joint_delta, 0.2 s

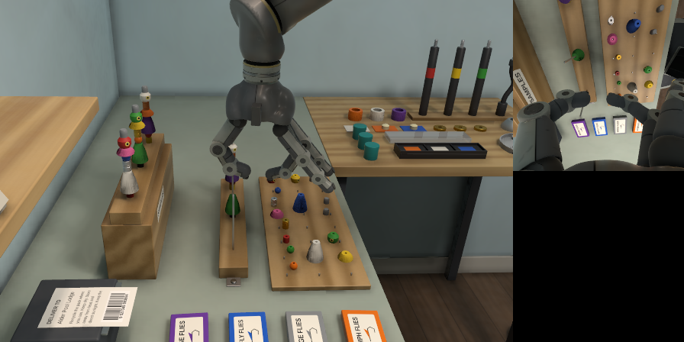R joints -52 43 -57 104 24 67 128, 591 91 134, 0 0 -100, -98 -18 0, 25, tips 0 -25 158, 30 121 160, 0 23 161, -30 121 160. Torso joints 734. Camera 370 827 538, 26 -85 -45, -95 -30 2

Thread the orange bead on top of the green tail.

R438487496566529453529501t500500500i500505496m500500500r500504496
